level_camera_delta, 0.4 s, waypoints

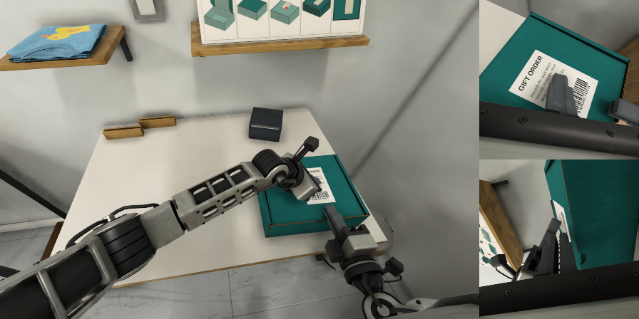R 220 463 224, -10 17 98, 2 99 -17, 4. L 206 468 312, 70 66 28, 37 0 -93, 0. Base. Head -8 50. Camera 1348, 0 77 64, 100 0 0

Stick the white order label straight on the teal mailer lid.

R500500500500500500503 L499508500499500501500
